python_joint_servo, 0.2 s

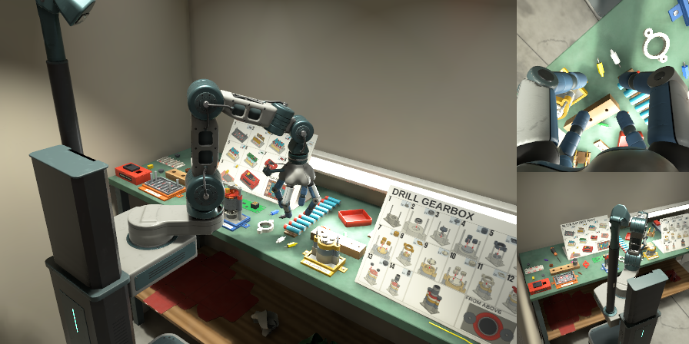R joints 48 -7 -5 122 1 63 -49, 383 -311 144, 0 -1 -100, 99 13 0, 68, tips 0 -44 157, 43 0 157, 0 44 157, -43 0 157. Torso joints 576. Base. Camera -611 -928 791, 72 56 -41, 62 -79 1
arm.servo_j([0.833, -0.115, -0.095, 2.134, 0.014, 1.102, -0.859])
arm.gripper.move(0.068)
arm.move_thumb(0.000, -0.044, 0.157)
arm.move_index(0.043, 0.000, 0.157)
arm.move_middle(0.000, 0.044, 0.157)
arm.move_ring(-0.043, 0.000, 0.157)
torso.move(0.576)
base.move(0.000, 0.000, 0.000)

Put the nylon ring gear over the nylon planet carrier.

arm.servo_j([0.817, -0.143, -0.120, 2.186, 0.002, 1.074, -0.900])
arm.gripper.move(0.063)
arm.move_thumb(0.000, -0.042, 0.157)
arm.move_index(0.041, 0.000, 0.157)
arm.move_middle(0.000, 0.042, 0.157)
arm.move_ring(-0.041, 0.000, 0.157)
